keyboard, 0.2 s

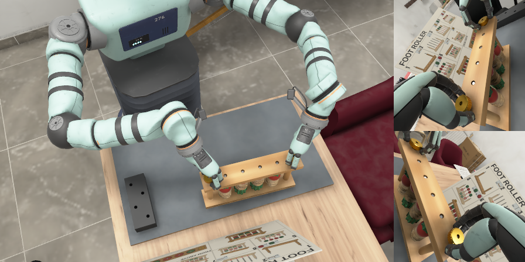R -14 910 394, 0 100 0, 65 0 -76, 27, tips 11 19 105, 18 59 106, 3 59 105. L 210 911 449, 1 100 1, 45 -1 89, 27, tips 14 -20 105, 18 -60 105, 3 -60 105. Camera 1077, -5 86 51, 100 5 0

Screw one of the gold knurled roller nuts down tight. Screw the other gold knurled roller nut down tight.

R> a1 q24 z5 thumb 0 -2 0 index 0 1 0 middle 0 1 0 L> a1 w1 q24 z4 thumb -1 1 0 index 0 -1 0
